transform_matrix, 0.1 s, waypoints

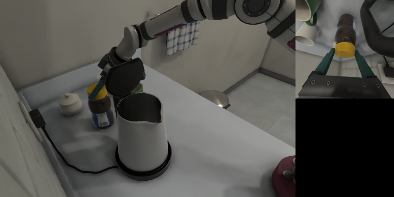R 621 -223 160, 62 -8 -78, 12 99 0, 64. Camera 387 288 535, 10 -78 -62, -99 -9 -4
matrix: -0.776 0.120 0.619 0.621 0.092 0.993 -0.078 -0.223 -0.624 -0.004 -0.781 0.160; gripper: 0.064

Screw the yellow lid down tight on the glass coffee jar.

matrix: -0.761 -0.240 0.603 0.622 -0.191 0.971 0.145 -0.224 -0.620 -0.005 -0.785 0.159; gripper: 0.054
